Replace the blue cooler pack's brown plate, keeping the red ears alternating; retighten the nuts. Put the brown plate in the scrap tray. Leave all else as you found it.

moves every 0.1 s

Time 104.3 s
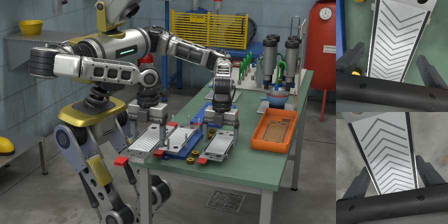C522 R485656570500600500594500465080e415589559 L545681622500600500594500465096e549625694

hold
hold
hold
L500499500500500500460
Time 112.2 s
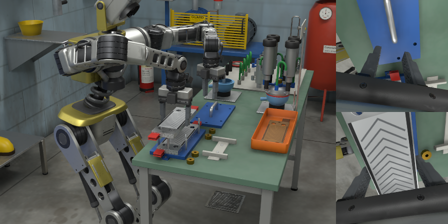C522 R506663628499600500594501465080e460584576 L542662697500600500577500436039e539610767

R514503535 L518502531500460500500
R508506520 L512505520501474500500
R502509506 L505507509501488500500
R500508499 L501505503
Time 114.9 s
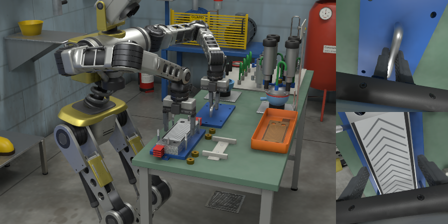C522 R509676636500600500594500465090e469590583 L547678705500600500594500465013e533610774

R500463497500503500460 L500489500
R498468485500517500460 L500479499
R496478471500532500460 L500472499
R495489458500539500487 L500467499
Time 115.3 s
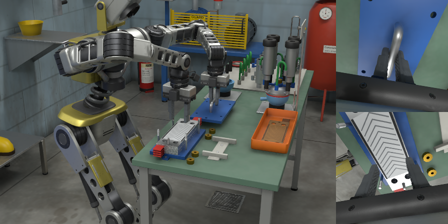C522 R509661629500600500581500442044e462582579 L547672705499600500594501465013e532609775

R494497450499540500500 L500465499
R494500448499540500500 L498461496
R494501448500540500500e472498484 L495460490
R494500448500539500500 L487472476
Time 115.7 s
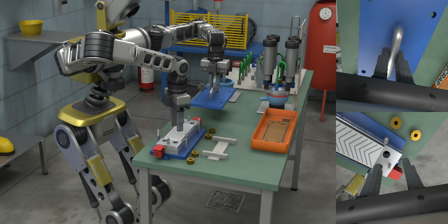C522 R507660609500600500540500408038e449581570 L546658704499600500594501465013e534608773

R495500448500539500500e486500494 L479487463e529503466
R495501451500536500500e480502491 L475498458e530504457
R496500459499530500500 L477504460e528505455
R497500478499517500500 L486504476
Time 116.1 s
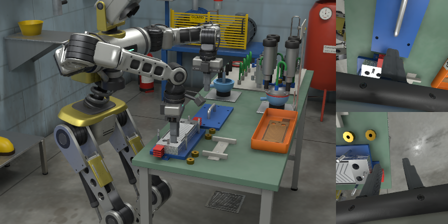C522 R505660585500600500478500402038e440582565 L536653685500600500594500465000e547609756

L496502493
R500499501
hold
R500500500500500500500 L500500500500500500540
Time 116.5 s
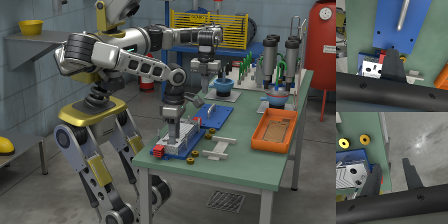C522 R505660584500600500474500403038e439581565 L535653684500600500594500465000e548610754

L504502507
L509505515
L516509527
R500500500 L521514536
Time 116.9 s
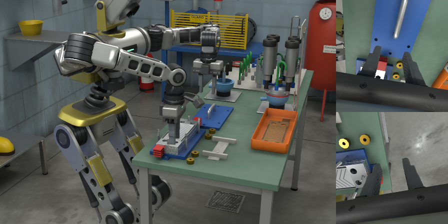C522 R505660584500600500474500403038e439581565 L539656690500600500594500465040e543609762

L517524530
L509535516
L504539506
L501538501
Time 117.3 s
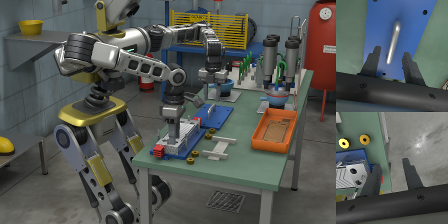C522 R505660584500600500474500403038e439581565 L544670699500600500594501465040e536610771

L500530500
L500520500
L500510500
hold
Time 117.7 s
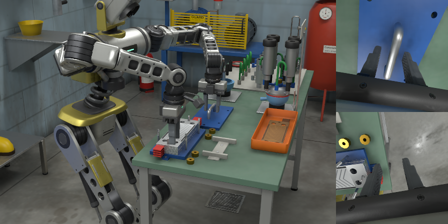C522 R505660584500600500474500403038e439581565 L544680699500600500594500465040e537612770

hold
hold
hold
L500500500500500500460
hold
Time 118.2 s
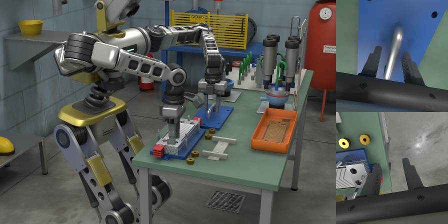C522 R505660584500600500474500403038e439581565 L544680699500600500594500465022e537612770

hold
hold
L500498501
L501495504
L502488506
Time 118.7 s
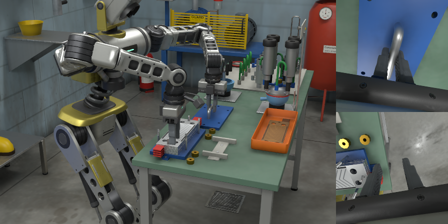C522 R505660584500600500474500403038e439582565 L544679700499600501594501465013e536612770

L502478503
L501468500
L501466500
L500465500
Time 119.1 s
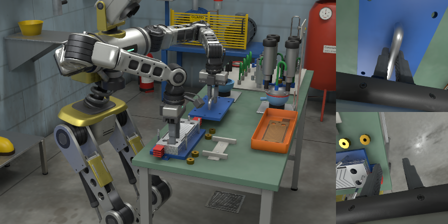C522 R505660584500600500474500403038e439581565 L545668701499600500594501465013e535609772

L498461498
L494463490
L487476475
Re500500500 L480489463e528503464
